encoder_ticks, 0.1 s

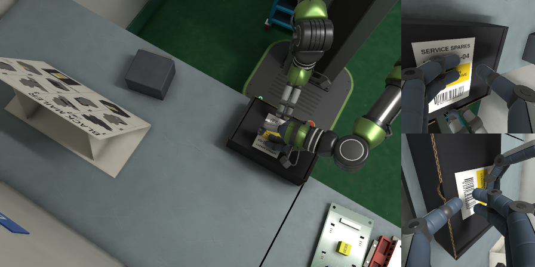R joints -32 -8 101 2 -84 25, 473 -14 903, 72 16 -67, 68 1 73, 13, tips 0 -16 146, 12 14 147, -12 14 147. L joints -8 19 59 75 -78 80, 561 -23 901, 1 -54 -84, 1 -84 54, 20, tips 0 19 145, 12 -19 146, -12 -18 147. Torso joints 759. Base. Camera 917 -32 1812, -28 -16 -95, -52 85 1
1688,1957,3196,2071,1095,2333,13,0,-16,146,12,14,147,-12,14,147,1963,2260,2722,2900,1155,2963,20,0,19,145,12,-19,146,-12,-18,147,759,0,0,2048

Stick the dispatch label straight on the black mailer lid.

1676,1919,3249,2070,1080,2345,13,0,-16,146,12,14,147,-12,14,147,1945,2300,2650,2910,1181,2936,41,0,19,145,12,-39,150,-12,-38,151,758,0,0,2048
